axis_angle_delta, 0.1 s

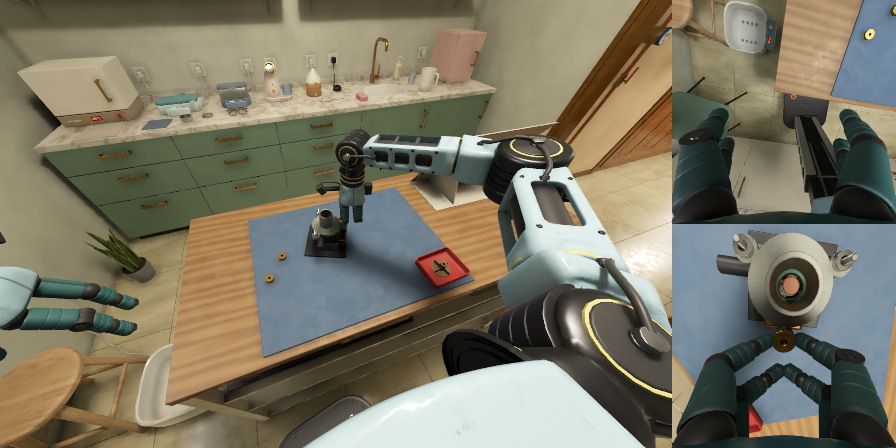R 514 -294 117, 1 0 -100, 92 -40 1, 18, tips 18 -17 130, 19 17 131, -19 6 127, -19 -6 127. L 352 213 296, 0 0 -100, 0 -100 0, 112, tips 19 66 131, 19 -66 131, -19 -66 131, -19 66 131. Base. Head -28 47. Camera 124 -38 585, 60 -33 -73, -47 -88 0

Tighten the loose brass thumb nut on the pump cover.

right position: -0.8 0.6 0.0; rotation: 0.00 0.00 -1.00 31.0; gripper: 0.4; thumb: 0.0 1.2 -0.4; index: 0.0 -1.9 -0.8; middle: 0.0 -0.8 -0.4; ring: 0.0 0.7 -0.4
left position: 0.0 0.0 0.0
base: 0.0 0.0 0.0
head: 0.2 0.0
